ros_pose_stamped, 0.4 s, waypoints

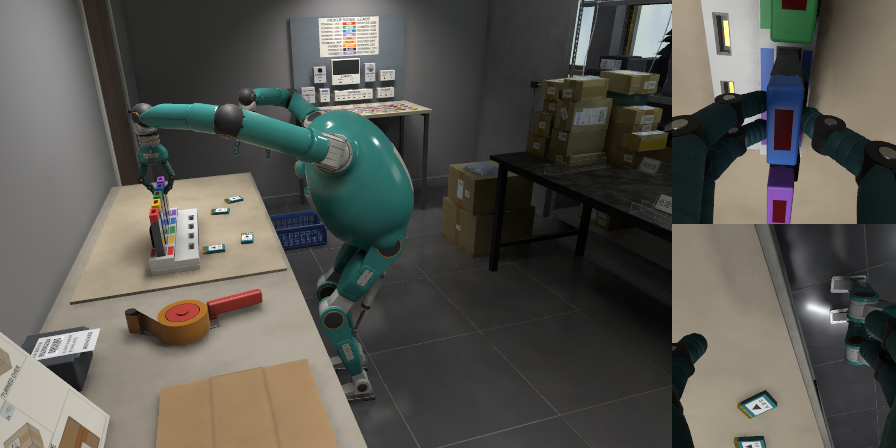R 365 -288 143, 1 1 -100, -100 4 -1, 112, tips 0 -65 146, 12 64 147, -12 64 147. L 618 219 170, -3 -1 -100, 98 19 -3, 17, tips 0 17 145, 12 -17 146, -12 -17 147. Base. Camera 160 1725 637, -6 -92 -38, -100 8 -3
right_pose: {position: {x: 0.3651, y: -0.2877, z: 0.1435}, orientation: {x: -0.692, y: 0.722, z: 0.000, w: 0.005}}
right_gripper: {position: 0.1120}
right_thumb: {thumb_x: 0.0000, thumb_y: -0.0651, thumb_z: 0.1462}
right_index: {index_x: 0.0115, index_y: 0.0641, index_z: 0.1471}
right_middle: {middle_x: -0.0115, middle_y: 0.0638, middle_z: 0.1473}
left_pose: {position: {x: 0.6175, y: 0.2195, z: 0.1702}, orientation: {x: -0.636, y: -0.772, z: 0.011, w: 0.008}}
left_gripper: {position: 0.0169}
left_thumb: {thumb_x: 0.0000, thumb_y: 0.0173, thumb_z: 0.1449}
left_index: {index_x: 0.0115, index_y: -0.0168, index_z: 0.1461}
left_middle: {middle_x: -0.0115, middle_y: -0.0165, middle_z: 0.1467}
base: {forward: 0.0000, left: 0.0000, turn_left: 0.000}

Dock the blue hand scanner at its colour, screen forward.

right_pose: {position: {x: 0.3843, y: -0.2370, z: 0.1543}, orientation: {x: -0.830, y: 0.558, z: -0.003, w: 0.004}}
right_gripper: {position: 0.0872}
right_thumb: {thumb_x: 0.0000, thumb_y: -0.0555, thumb_z: 0.1456}
right_index: {index_x: 0.0115, index_y: 0.0468, index_z: 0.1465}
right_middle: {middle_x: -0.0115, middle_y: 0.0465, middle_z: 0.1467}
left_pose: {position: {x: 0.6196, y: 0.2195, z: 0.2059}, orientation: {x: -0.636, y: -0.772, z: 0.011, w: 0.008}}
left_gripper: {position: 0.0227}
left_thumb: {thumb_x: 0.0000, thumb_y: 0.0190, thumb_z: 0.1440}
left_index: {index_x: 0.0115, index_y: -0.0195, index_z: 0.1462}
left_middle: {middle_x: -0.0115, middle_y: -0.0183, middle_z: 0.1457}
base: {forward: 0.0000, left: -0.0001, turn_left: 0.000}
